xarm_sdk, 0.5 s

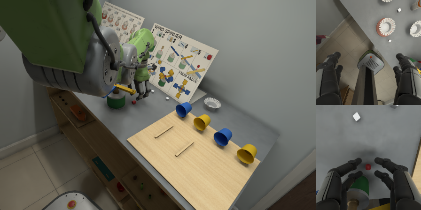R 540 28 51, -3 -1 -100, -24 -97 2, 29, tips 18 -22 146, 18 22 147, -18 23 147, -18 -23 146. L 374 395 233, 0 0 -100, 64 -77 0, 126, tips 18 74 147, 18 -74 147, -18 -74 147, -18 74 147. Base. Camera -10 -399 568, 67 38 -63, 57 -81 12
right.set_servo_cartesian([540.1, 28.4, 50.9, 179.1, 1.2, -14.2])
right.set_gripper_position(195)
right.move_thumb(18.5, -22.5, 146.4)
right.move_index(18.4, 22.4, 146.7)
right.move_middle(-18.4, 22.6, 146.6)
right.move_ring(-18.4, -22.8, 146.3)
left.set_servo_cartesian([373.7, 395.3, 233.3, 180.0, 0.3, 40.0])
left.set_gripper_position(850)
left.move_thumb(18.4, 74.0, 146.6)
left.move_index(18.4, -74.1, 146.5)
left.move_middle(-18.4, -74.1, 146.5)
left.move_ring(-18.4, 74.1, 146.5)
base.move(0.0, 0.0, 0.0)

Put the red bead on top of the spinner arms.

right.set_servo_cartesian([539.8, 29.0, 15.9, 179.2, 1.7, -16.0])
right.set_gripper_position(194)
right.move_thumb(18.5, -22.1, 146.4)
right.move_index(18.4, 22.5, 146.6)
right.move_middle(-18.4, 22.9, 146.5)
right.move_ring(-18.4, -22.9, 146.3)
left.set_servo_cartesian([373.7, 395.2, 233.4, 180.0, 0.2, 40.0])
base.move(0.1, 0.0, 0.0)
